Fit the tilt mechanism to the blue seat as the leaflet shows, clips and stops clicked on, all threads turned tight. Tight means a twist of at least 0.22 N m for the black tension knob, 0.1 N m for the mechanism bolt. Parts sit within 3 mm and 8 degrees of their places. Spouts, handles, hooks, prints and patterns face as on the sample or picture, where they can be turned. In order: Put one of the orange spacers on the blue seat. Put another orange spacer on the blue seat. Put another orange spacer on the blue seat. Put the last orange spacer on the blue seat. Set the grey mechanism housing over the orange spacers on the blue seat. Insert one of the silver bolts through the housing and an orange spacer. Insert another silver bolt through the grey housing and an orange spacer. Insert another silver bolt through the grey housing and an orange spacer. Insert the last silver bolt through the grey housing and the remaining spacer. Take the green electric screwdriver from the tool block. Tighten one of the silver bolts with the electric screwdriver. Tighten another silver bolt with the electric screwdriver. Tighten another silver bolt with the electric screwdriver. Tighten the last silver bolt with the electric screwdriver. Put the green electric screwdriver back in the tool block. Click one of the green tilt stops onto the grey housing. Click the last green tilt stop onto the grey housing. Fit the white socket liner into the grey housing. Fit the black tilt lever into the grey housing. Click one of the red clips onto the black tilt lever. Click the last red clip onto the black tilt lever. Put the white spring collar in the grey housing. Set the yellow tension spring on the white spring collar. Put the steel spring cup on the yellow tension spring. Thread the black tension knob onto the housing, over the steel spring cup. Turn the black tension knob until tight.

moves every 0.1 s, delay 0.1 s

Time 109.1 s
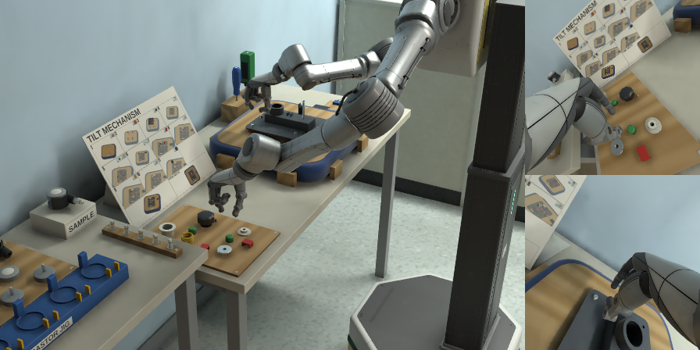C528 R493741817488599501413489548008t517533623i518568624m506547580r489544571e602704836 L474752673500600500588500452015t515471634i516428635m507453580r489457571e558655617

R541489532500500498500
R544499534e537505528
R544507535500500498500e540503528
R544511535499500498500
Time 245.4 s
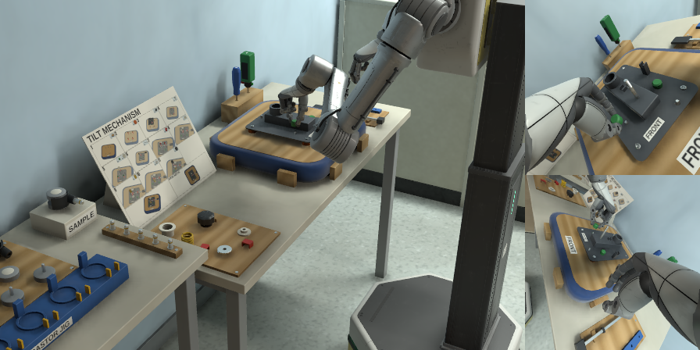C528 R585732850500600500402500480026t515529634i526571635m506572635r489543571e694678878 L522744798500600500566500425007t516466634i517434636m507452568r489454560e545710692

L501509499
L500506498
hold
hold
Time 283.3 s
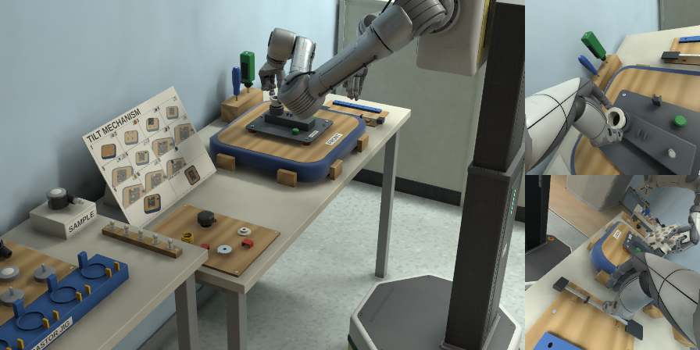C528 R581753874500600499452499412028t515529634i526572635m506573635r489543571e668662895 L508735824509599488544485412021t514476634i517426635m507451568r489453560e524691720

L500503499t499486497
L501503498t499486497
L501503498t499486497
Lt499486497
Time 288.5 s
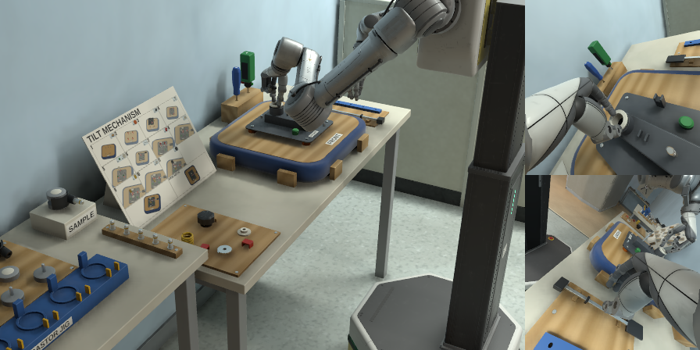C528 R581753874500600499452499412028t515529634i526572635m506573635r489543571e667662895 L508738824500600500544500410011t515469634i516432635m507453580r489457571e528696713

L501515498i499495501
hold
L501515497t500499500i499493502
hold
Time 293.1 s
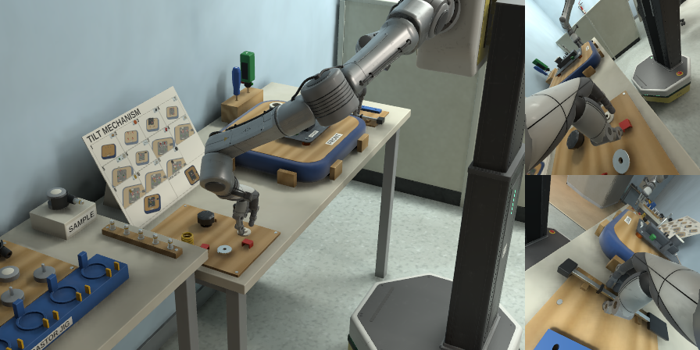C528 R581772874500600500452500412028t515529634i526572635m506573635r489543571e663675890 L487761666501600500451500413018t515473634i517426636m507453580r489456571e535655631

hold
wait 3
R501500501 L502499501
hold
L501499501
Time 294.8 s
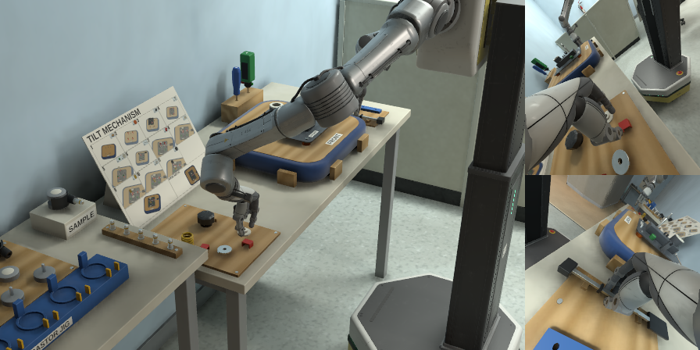C528 R581772874500600500452500412010t516537634i526562636m506563635r489543571e663675890 L487762667500600500451500413018t515473634i517426636m507453580r489456571e535656632

Rt501504500i500499499m500495500
Rt500499500m500495500
Rt501507498i498494498m500497498
Rt503528489i496484495m499488493r500500497
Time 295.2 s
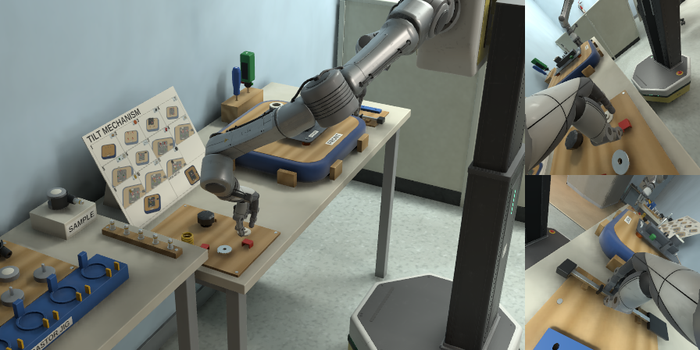C528 R581772874500600500452500412006t516537635i526560635m507559636r489543571e663675890 L487762667500600500451500413018t515473634i517426636m507453580r489456571e535656632

Rt506544475i494477489m498481487
Rt508549468i494474486m498477485r500500497
Rt507548469i493473486r500500497
R501496500t507548470r500500497
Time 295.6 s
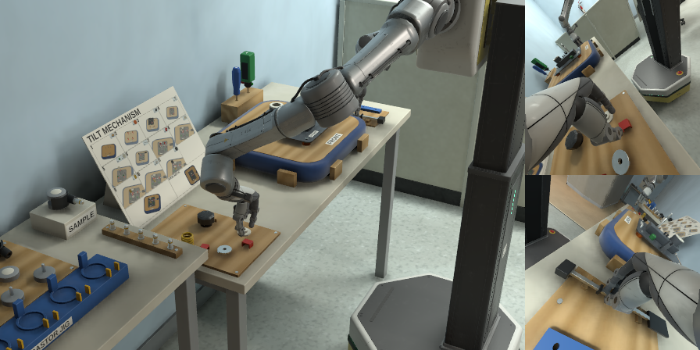C528 R581772874500600500452500412001t517541634i526558635m508558635r489543568e663675890 L487762667500600500451500413018t515473634i517426636m507453580r489456571e535656632

R501493500t507547470r500500497
R501490500t507547470i493472485r500501497
R501488499t507547470r500501497
R500480498500502500500t507547470r500501497e502487507
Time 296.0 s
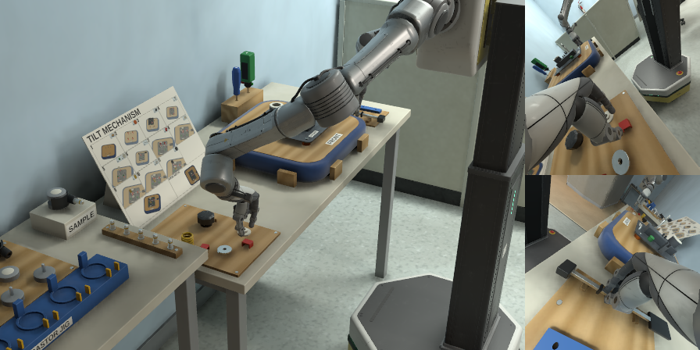C528 R581769874500600500452500412001t517541634i526558636m507558635r489544564e664673890 L487762667500600500451500413018t515473634i517426636m507453580r489456571e535656632

R497472497500504500500t507547470
R493466494499509500500t507547470r500501498
R489463491499515500500t507547470
R485465488500518500500t507547470r500502499
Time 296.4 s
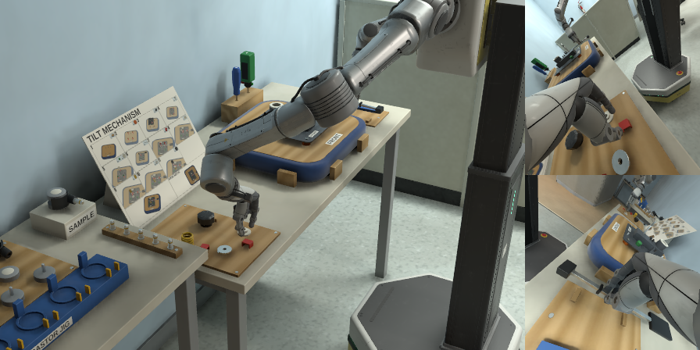C528 R579757872500600500443500418001t517541634i525558636m507558635r489545561e666667893 L487762667500600500451500413018t515473634i517426636m507453580r489456571e535656632

R483469485500519501500t507547470
R481473483500519501500t507547470
R479476482499519501500t507547470i493472484
R478478481499520501500t507547470
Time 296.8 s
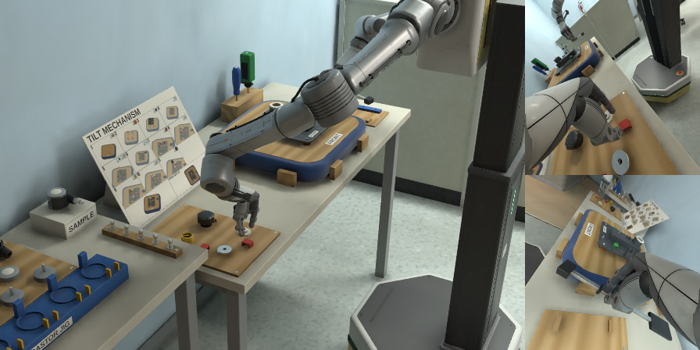C528 R569744865500600500421500439001t517541634i526558636m507558635r489547560e669664894 L487762667500600500451500413018t515473634i517426636m507453580r489456571e535656632

R477480481500520500500t507547470
R477481480500519500500t507547471
R476482480500519501500t507547471
R475482480500520501500t507547471
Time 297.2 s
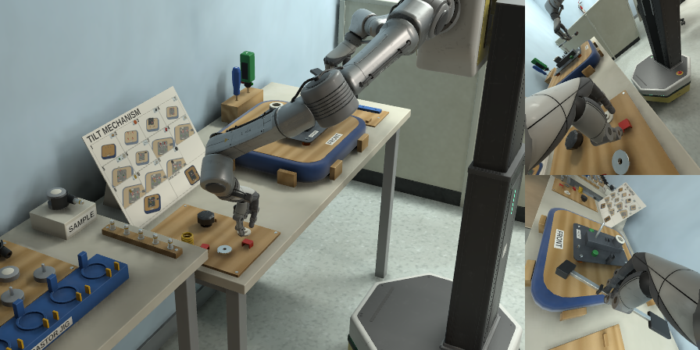C528 R560736858500600500408500461001t517541634i526558636m507558635r489547560e667671891 L487762667500600500451500413018t515473634i517426636m507453580r489456571e535656632

R475482480500520500500t507547470
R475483479500519500500t507547470
R475484479500519501500t507547471
R475485479500519501500t507547471
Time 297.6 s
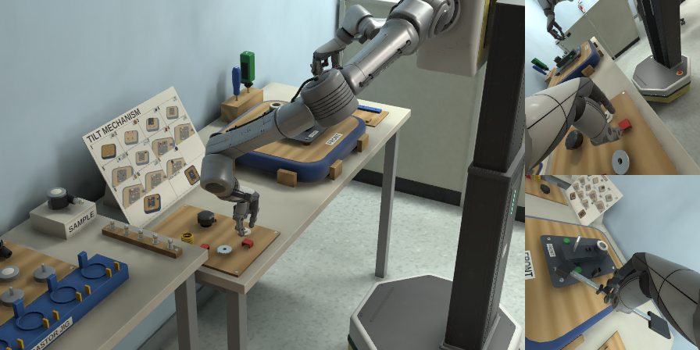C528 R549729849500600500401500489001t517541634i526558636m507558635r489547560e658685883 L487762667500600500451500413018t515473634i517426636m507453580r489456571e535656632

R475487479500519500500t507547471m498477486
R474491478501519500500t507547471
R473495477501519500500t507547471
R474502478500519500500t506547471
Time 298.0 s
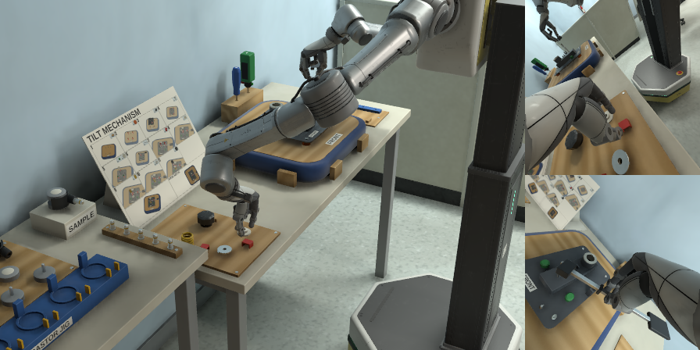C528 R538725840499600500402499517001t517541634i526558636m506558635r489547560e643697873 L487762667500600500451500413018t515473634i517426636m507453580r489456571e535656632

R475509479500519500500t506547471
R480522482501517500500t506547471
R485532487501514500500t506547471
R493532493500509500500t506547471
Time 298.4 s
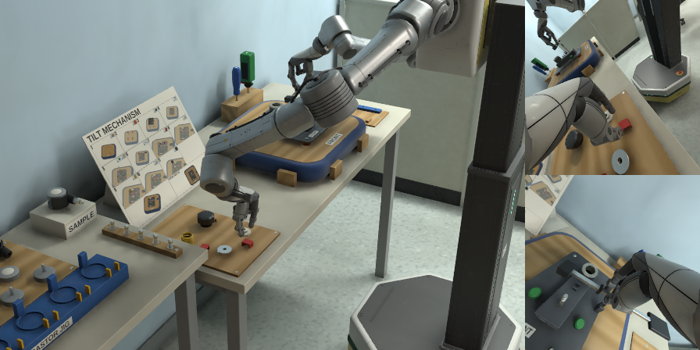C528 R527731832500600500410500543001t517541634i526558636m506558635r489547560e628705858 L486762666500600500451500413018t515473634i517426636m507453580r489456571e535656631

R498525497500504500500t506547471i492472484e499505491
R501517499t506547471
R502511501t506547471m499478486
R502506500t506547471
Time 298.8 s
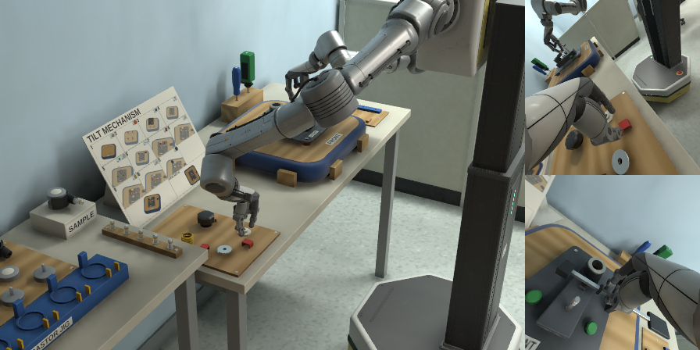C528 R526741830500600500413500549001t517541634i526557636m506558635r489547560e628709853 L487762667500600500451500413018t515473634i517426636m507453580r489456571e535655631

Rt506547471
R501499500t506547471
Rt506547471
Rt506547471
Rt506547471
Rt506547471
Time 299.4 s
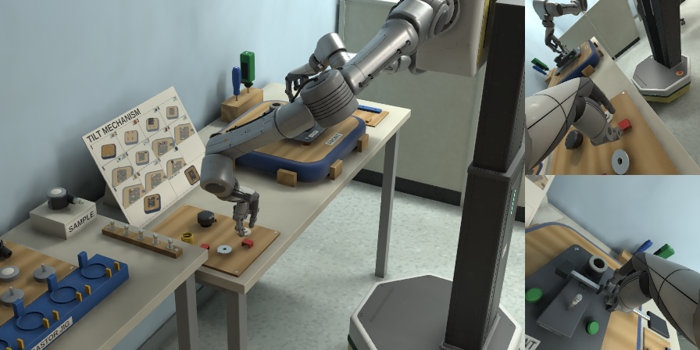C528 R526742830500600500412500548001t517541634i526557636m506558635r489547560e628709853 L487762667500600500451500413018t515473634i517426636m507453580r489456571e535656631

Rt506547471i492472484
Rt506547471
R502498501t506546471
Rt506546471i492471483
Rt506546471
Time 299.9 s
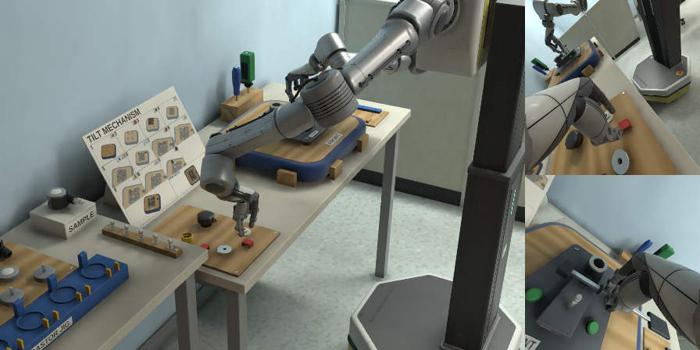C528 R526742830500600500412500548001t517541634i526558636m506558635r489547560e629709853 L487762667500600500451500413018t515473634i517426636m507453580r489456571e535656631

R501499500t506546471
Rt506546471
Rt506546471
Rt506546471
Rt506546471
R502499501501500501500t506546471
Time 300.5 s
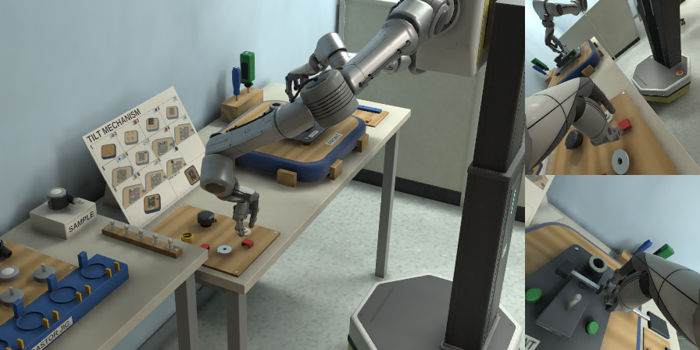C528 R526742830500600500412500548001t517541634i526557636m506558635r489547560e628709853 L487762667500600500451500413018t515473634i517426636m507453580r489456571e535656631

R502501501502502505500t505546471
R503502501503502507500t505546471
R503502500502501505500t505546471
Rt505546471
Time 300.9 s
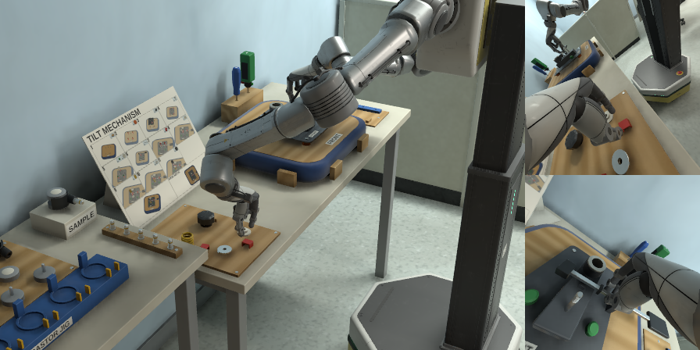C528 R526743831493600503414493550001t517541634i526557636m506558635r489547560e631710852 L487762667500600500451500413018t515473634i517426636m507453580r489456571e535656631

R501501500t505546471
R501503501t505546471
R501504501t505546472
R501503500t505546472
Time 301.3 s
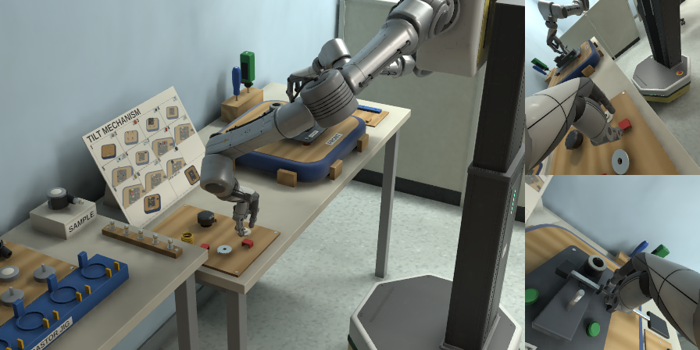C528 R526744831493600503414492550001t517541634i526557636m506558635r489547560e632711851 L487762667501600500451500413018t515473634i517426636m507453580r489456571e535656632

R502503500t505546472
R502504500t505546472
R501505501t505546472i492471483m498478487
R501503500t505546472
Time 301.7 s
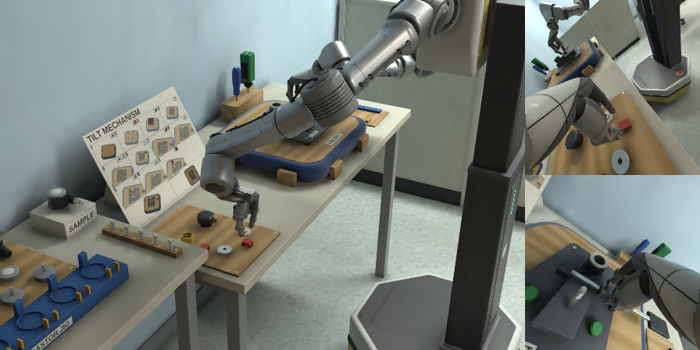C528 R526746831493600503414492550001t517541634i526557636m507558635r489547560e633711851 L487762667500600500451500413018t515473634i517426636m507453580r489456571e535656632

R502501500t505546472
Rt505546472
Rt505546472
Rt505546472i492470483
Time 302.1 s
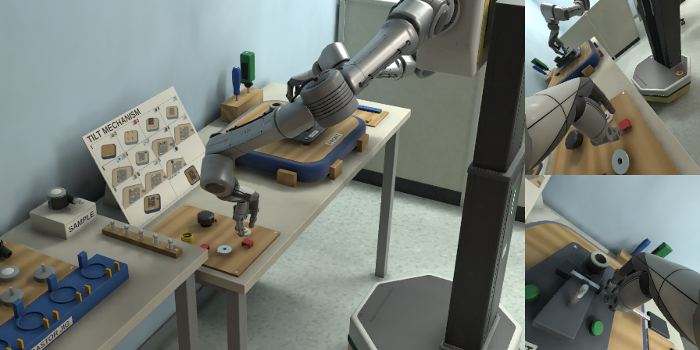C528 R526747831493600503414492550001t517541634i526557636m507558635r489547560e633711850 L487762666500600500451500413018t515473634i517426636m507453580r489456571e535656632

Rt505546472
Rt505546472
Rt505546472
Rt505546472
Rt505546472
Rt505546472
Rt505546472 Lt500501500i500501500
Rt505546472 L502503501t501497501i500503500
Rt505546472 L502508501t500494499i500508498m500500499r500500499
Rt505546472 L502514501t500500501i500501500m499500500r501500500
Rt505546472 L502518500t500499500i499500500m500500501r500500501
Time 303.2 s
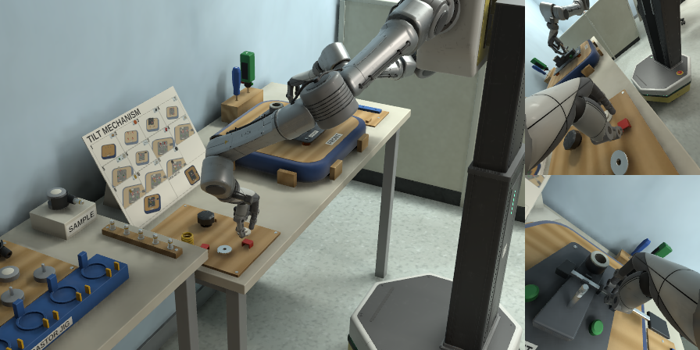C528 R526747831493600503414492550001t517541634i526557636m507558635r489547560e633711850 L487764667501600500451500413014t515471634i517429635m507453580r489456571e535657632

Rt505546472 L502517500t501488497i502511497m500500499r500500499
Rt505546472 L502512501t500499500i500499500m500500499r500500499
Rt505546472 L501505501i499497501m500500501r499500500
Rt505546472 Li498493502m500500501r500500501
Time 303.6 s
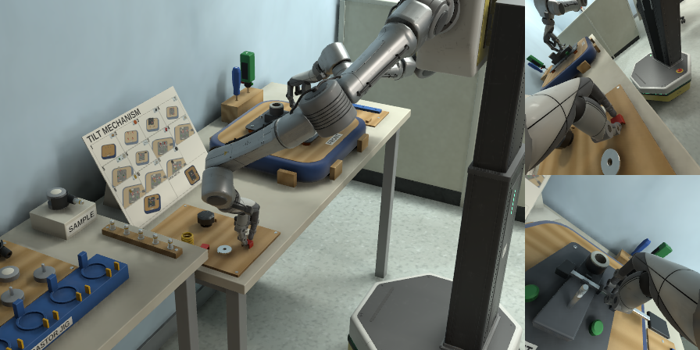C528 R526747831493600503414492550001t517541634i526557636m507558635r489547560e633711851 L487771667501600500451501413005t516465633i518435634m507453579r489456571e535663635

Rt505545472
Rt505545472 Li500499500
Rt504542477i492473485m498480488 Lt500498500i500502500
Rt501521492i497487494m499491495 Lt501494500i500505500
Rt500500499i499500500m501500500 Li500505500
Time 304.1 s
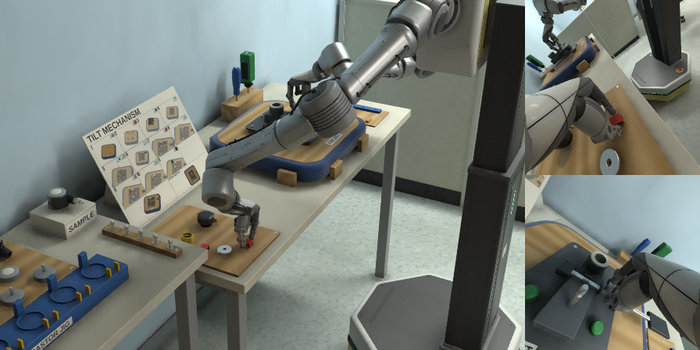C528 R526747831493600503414492550001t517541634i526557636m507558635r489547560e633711850 L487771667500600500451500413013t515470634i516429636m507453580r489456571e535664635

Rt500500499i499501500m501501500 Lt501495500i501506500
R501500500t500500499 Lt500498499i500503499
Ri500501500m500501500 Lt500494498i501507498m500500498r500500498
Rt500499500i500502500m500502500 Lt501492497i501508497m500500496r500500497
